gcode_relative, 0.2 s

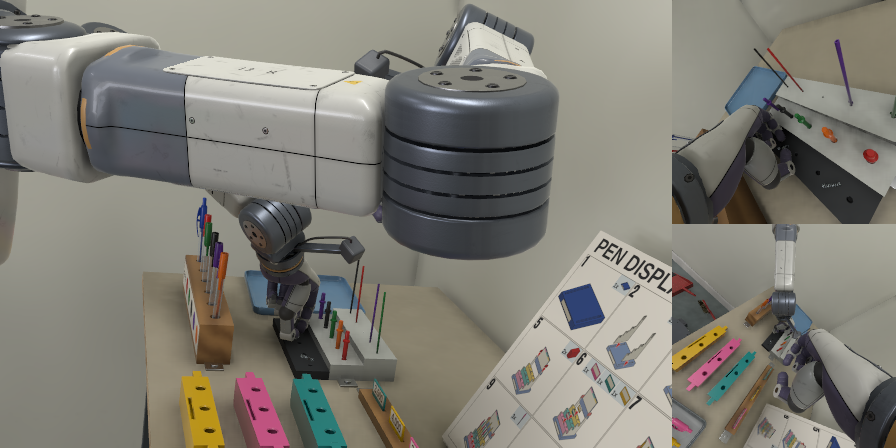R 453 -277 1033, 0 0 -100, 41 91 0, 3, tips 17 34 106, 18 61 108, 6 43 74, -10 40 66, -21 39 59. L 600 -26 790, 0 0 -100, -89 -46 0, 5, tips 17 -32 107, 18 -62 108, 6 -43 74, -10 -40 66, -21 -40 59. Camera -258 -826 1245, 73 64 -23, 68 -73 13

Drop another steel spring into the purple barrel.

T1 G91 G1 X0.0 Y0.0 Z0.0 A0.0 B0.0 C0.0 S3.4
T2 G91 G1 X0.0 Y0.0 Z-1.0
